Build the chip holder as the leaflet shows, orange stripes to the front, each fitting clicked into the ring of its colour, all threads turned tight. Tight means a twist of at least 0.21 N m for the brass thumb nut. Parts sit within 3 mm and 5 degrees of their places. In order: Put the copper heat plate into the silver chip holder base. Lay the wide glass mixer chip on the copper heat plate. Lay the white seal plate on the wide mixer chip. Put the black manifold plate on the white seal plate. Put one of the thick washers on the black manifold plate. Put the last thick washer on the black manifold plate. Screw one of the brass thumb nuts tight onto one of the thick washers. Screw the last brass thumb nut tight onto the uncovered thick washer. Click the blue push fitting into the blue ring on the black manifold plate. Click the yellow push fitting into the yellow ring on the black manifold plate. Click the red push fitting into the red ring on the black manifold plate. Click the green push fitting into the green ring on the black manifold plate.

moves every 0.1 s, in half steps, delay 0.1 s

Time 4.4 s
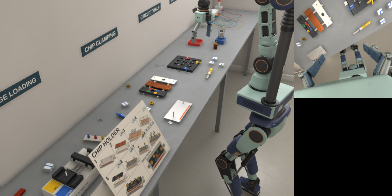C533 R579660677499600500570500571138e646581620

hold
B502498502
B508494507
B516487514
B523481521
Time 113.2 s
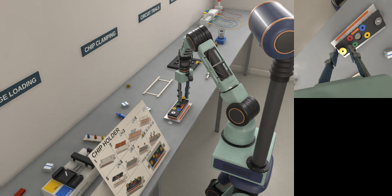C533 R547728617500600500419500441041e553607546

R500500500500454500500
R502500500500412500500
R502500500498390502500e541488515
R500500500498388502500
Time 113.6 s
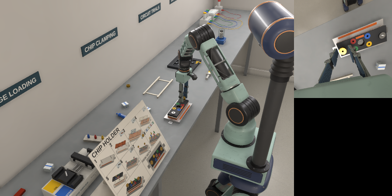C533 R547728617500600500453500412041e555606547

R500498502500390502500
R500498500500390500500
R500500500500390500500
R500500502498388502500
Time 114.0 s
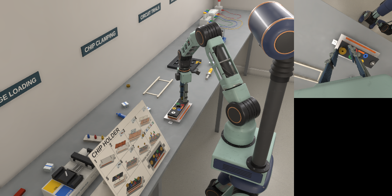C533 R547728617501600500534500406041e563604550

R500500500498390502500
R500500500500392502500
R500500500500390500500e535498515
R500500500500388500500
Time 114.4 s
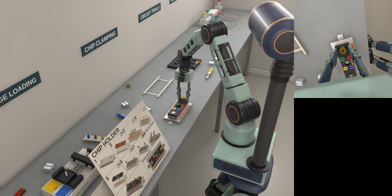C533 R547728617500600500592500461041e570603552

R500500500498390502500
R500500498498388502500
R500500500500388500500
R500500500500390500500
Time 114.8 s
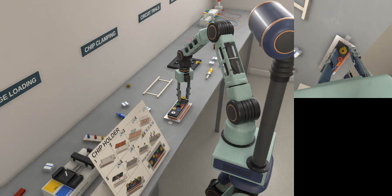C533 R547728617500600500590500543041e577603555

R500500500498390500500
R500500502498390502500
R500500502500390502500
R500500500500388500500e537508515
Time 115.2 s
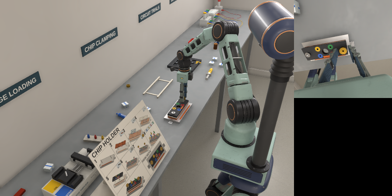C533 R547728618500600500530500595041e584605558

R500500498500388500500
R500500500498390502500
R500500500498388502500
R500502500500390500500
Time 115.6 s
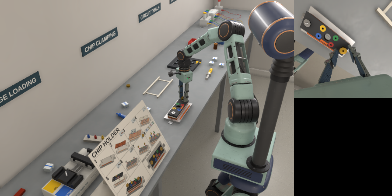C533 R547727617500600499449500586041e591607561

R500500502500390500500
R500500500500394502500
R500500500500426502500
R500500500500462500500
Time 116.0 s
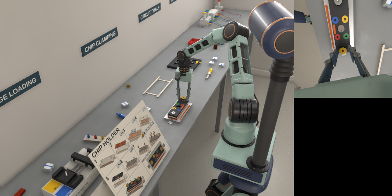C533 R547728617500600500403500525041e598610564

R500500500500486500500
R500500500
hold
R498500500500500500479
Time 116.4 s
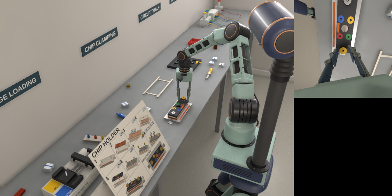C533 R547728617500600500401500515041e599610565

hold
hold
hold
R500500500
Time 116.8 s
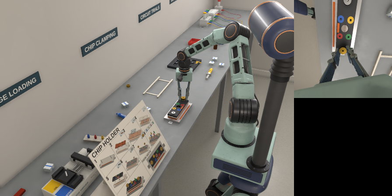C533 R547728617500600500401500514026e599610565

hold
hold
hold
R500500500500546500500
R500500500500594500500
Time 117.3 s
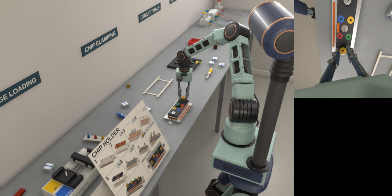C533 R547728617500600500402500519025e599610565

R500500500500610498500e471486488
R500500498500612498500
R500500498500610498500
R500500498500610498500
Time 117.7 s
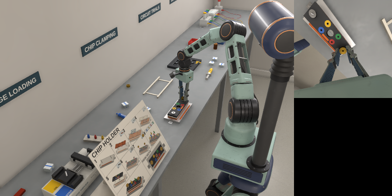C533 R547728617500600500446500584025e593607562

R500500498500612498500
R500500500500612498500
R500500500500612498500
R500500500500610498500
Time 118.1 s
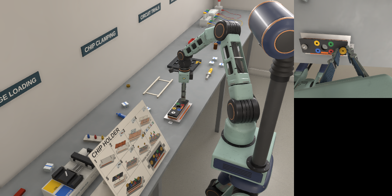C533 R547728617500600500527500596025e586605559

R500500500500608498500
R500500500500612498500e471498488
R500500500500612498500
R500500500500612498500
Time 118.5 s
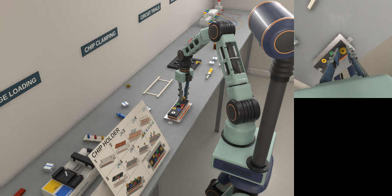C533 R547728617499600500589501545025e579604556

R500500500500612498500
R500500500500610498500
R500500500500612496500
R500500500500610496500
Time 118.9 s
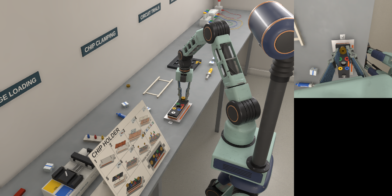C533 R547728617499600500593501464025e572603553

R500500498500610498500
R500500498500610498500e473504490
R500500498500610498500
R502500498500612498500
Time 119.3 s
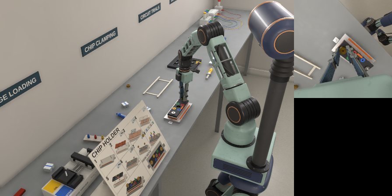C533 R547728618499600500537501407025e566604551

R502500498498612498500
R502500498498610498500
R502500498500610498500
R502500498500606498500
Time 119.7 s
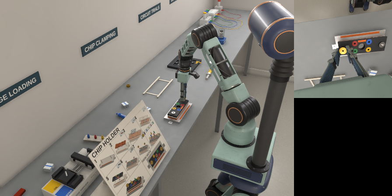C533 R547728618499600500455500410025e559605548

R500500498498574498500
R500500498498538498516
R500500498500514498500
hold
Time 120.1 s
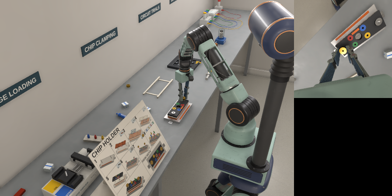C533 R547728617500600500420500440029e553607546

R500500500
R502500500498492500500
R500500500498454500500
R500500500500412500500
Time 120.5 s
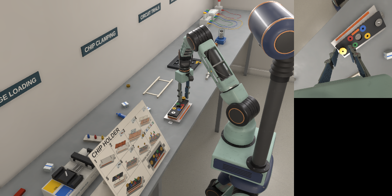C533 R547728617500600499423500436041e553607546

R500500502500392502500
R500500500500388502500e541488515
R500498502500390502500
R500498500500392500500
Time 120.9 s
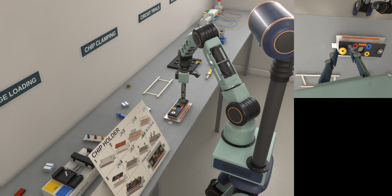C533 R547728617500600500493500400041e560605549

R500500500500390500500
R500500500498388502500
R500500500498390502500
R500500500500390500500
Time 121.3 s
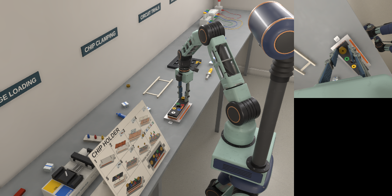C533 R547728617500600500569500427041e567604551

R500500500500388500500
R500500500498388500500
R500500500498390502500e537502517
R500502500498390502500
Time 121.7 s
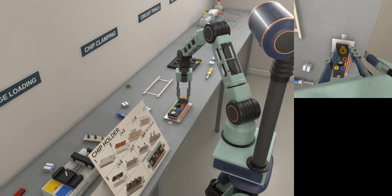C533 R546728617500600500600500502041e573603554

R502500500500390502500
R500500500500390500500
R500500500500388500500
R500500500498388500500
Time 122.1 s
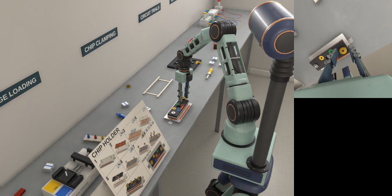C533 R547728617500600500566500575041e580604557

R500500500498390502500
R500500500500390502500e537508517
R500500500500388500500
R500500500500396500500
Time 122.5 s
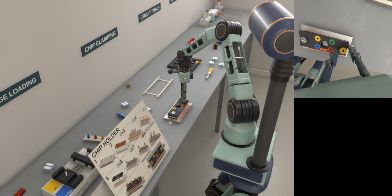C533 R547728617500600500498500600041e587605560

R500500502500422502500
R500500500500452502500
R500500500500478500500
hold
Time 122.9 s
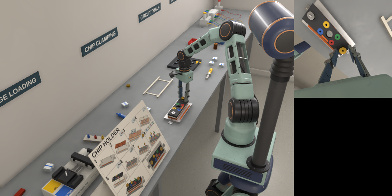C533 R547728617500600500442500582041e593607562

hold
R500500500500502500478
hold
hold
hold
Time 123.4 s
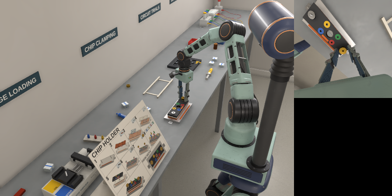C533 R547728617500600500441500580033e592607562

hold
hold
hold
hold
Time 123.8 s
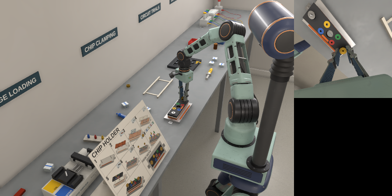C533 R547728617500600500441500580025e592607562

R500500500500546500500
R500500500500592500500
R500500500500608500500
R500500500500610498500
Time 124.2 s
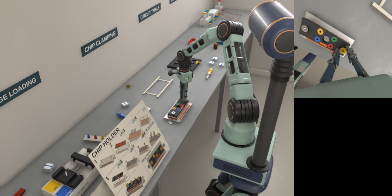C533 R547728617500600500481500598025e590606561

R500500500500610498500e471494488
R500500498500610498500
R500500498500612498500
R500500498500612498500
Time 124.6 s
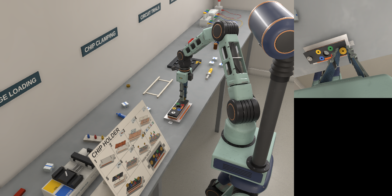C533 R547728617500600500550500586025e583604558

R500500498500612498500
R500500498500610498500
R500500498500610498500
R500500498500612498500
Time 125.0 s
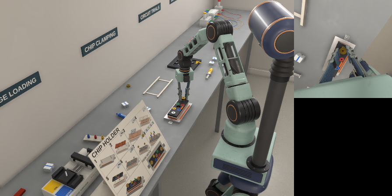C533 R547728618499600500600501510025e576603555

R500500498500610496500
R500500498498610496500e471504490
R500500498498610498500
R500500498500612498500
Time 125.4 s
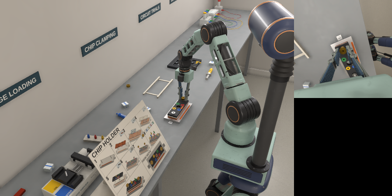C533 R547728618500600500581501441025e569603552

R500500498500612498500
R500500498500612498500
R500500498500612498500
R500500498500612498500
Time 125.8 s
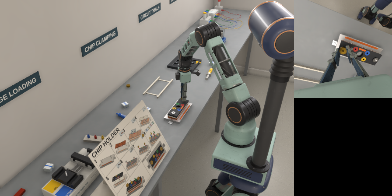C533 R547728618500600500511500401025e562604549

R500500498500612498500
R500500498500610498500
R500500498500584498500
R500500498500552500500e492504499
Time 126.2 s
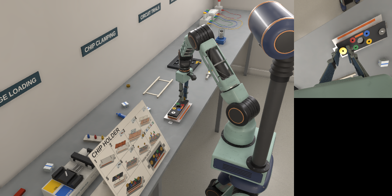C533 R547728618500600500436500423027e555606547

R500500500500526500500
hold
hold
R500500500500500500515
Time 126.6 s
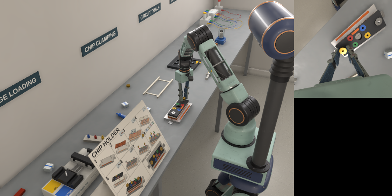C533 R547728617500600500420500440027e554607546

hold
hold
hold
hold
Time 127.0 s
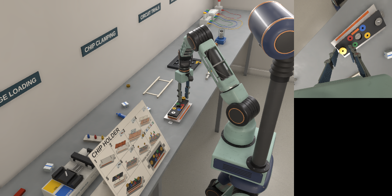C533 R547728617500600500420500440042e554607546

hold
R500478500500498500500
R500456500500494500500
R500454500500484500503
R500466500498474500500
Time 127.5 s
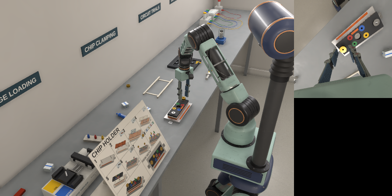C533 R547723617500600500421500439042e555605544

R500474500498472500500
R500474500500472500500
R500480500500478500500
R500486500500484500500
